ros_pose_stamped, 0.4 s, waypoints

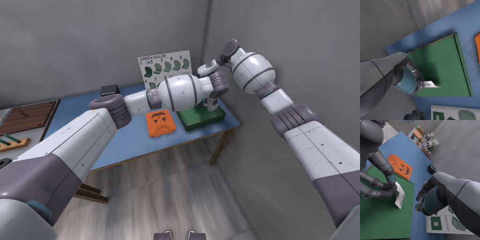R 876 -141 996, 23 7 -97, -8 100 5, 6, tips 21 45 153, 30 72 155, 6 71 154. L 773 -143 943, 82 29 -49, 29 53 79, 0, tips 22 -49 153, 30 -63 154, 6 -64 153. Base. Head 0 50. Camera 184 0 1456, 64 0 -77, 0 -100 0
right_pose: {position: {x: 0.8757, y: -0.1405, z: 0.9960}, orientation: {x: -0.038, y: 0.992, z: 0.032, w: 0.116}}
right_gripper: {position: 0.0059}
right_thumb: {thumb_x: 0.0209, thumb_y: 0.0452, thumb_z: 0.1532}
right_index: {index_x: 0.0298, index_y: 0.0715, index_z: 0.1547}
right_middle: {middle_x: 0.0059, middle_y: 0.0715, middle_z: 0.1543}
left_pose: {position: {x: 0.7735, y: -0.1434, z: 0.9434}, orientation: {x: 0.341, y: 0.794, z: 0.341, w: 0.369}}
left_gripper: {position: 0.0000}
left_thumb: {thumb_x: 0.0219, thumb_y: -0.0487, thumb_z: 0.1529}
left_index: {index_x: 0.0298, index_y: -0.0628, index_z: 0.1544}
left_middle: {middle_x: 0.0063, middle_y: -0.0641, middle_z: 0.1531}
base: {forward: 0.0000, left: 0.0000, turn_left: 0.000}
head: {pan: 0.001, tilt: 0.874}

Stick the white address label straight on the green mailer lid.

right_pose: {position: {x: 0.8755, y: -0.1404, z: 0.9961}, orientation: {x: -0.038, y: 0.992, z: 0.032, w: 0.116}}
right_gripper: {position: 0.0062}
right_thumb: {thumb_x: 0.0210, thumb_y: 0.0449, thumb_z: 0.1532}
right_index: {index_x: 0.0297, index_y: 0.0710, index_z: 0.1541}
right_middle: {middle_x: 0.0059, middle_y: 0.0716, middle_z: 0.1543}
left_pose: {position: {x: 0.7740, y: -0.1438, z: 0.9390}, orientation: {x: 0.344, y: 0.795, z: 0.333, w: 0.374}}
left_thumb: {thumb_x: 0.0239, thumb_y: -0.0560, thumb_z: 0.1508}
left_index: {index_x: 0.0288, index_y: -0.0549, index_z: 0.1513}
left_middle: {middle_x: 0.0058, middle_y: -0.0628, middle_z: 0.1524}
